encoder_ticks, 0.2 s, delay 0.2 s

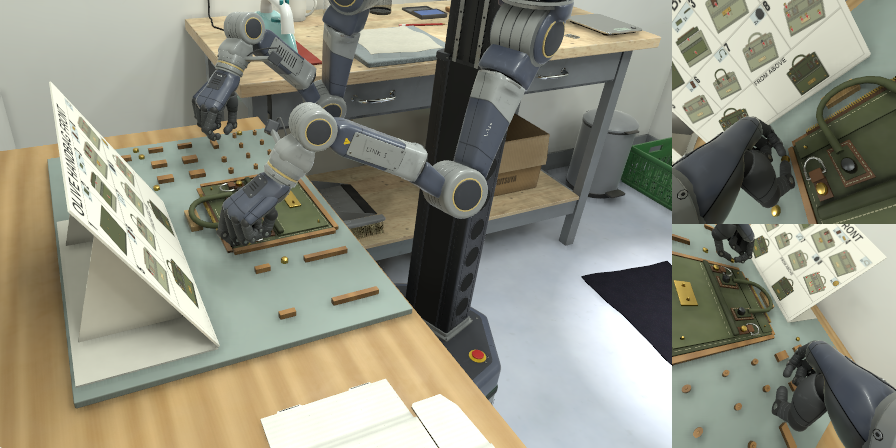R joints 73 17 -51 122 33 -97 -19, 403 -279 68, -1 0 -100, 97 26 -1, 6, tips 18 32 107, 18 62 108, 7 43 74, -10 40 66, -22 40 60. L joints -1 35 -26 83 7 -78 13, 574 34 31, 1 0 -100, -96 27 -1, 2, tips 17 -34 106, 18 -57 108, 6 -45 63, -10 -42 56, -22 -42 51. Torso joints 554. Base. Camera 1077 735 640, -60 -58 -55, -72 70 4
2879,2243,1463,3436,2424,940,1831,6,18,32,107,18,62,108,7,43,74,-10,40,66,-22,40,60,2034,2445,1752,2993,2127,1163,2197,2,17,-34,106,18,-57,108,6,-45,63,-10,-42,56,-22,-42,51,554,0,0,2048

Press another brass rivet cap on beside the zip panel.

2880,2242,1463,3436,2424,940,1830,6,18,31,106,17,63,108,7,43,74,-10,40,65,-21,40,59,2009,2465,1726,2970,2155,1175,2196,0,19,-48,99,21,-44,100,6,-45,63,-10,-42,56,-22,-42,51,554,0,0,2048
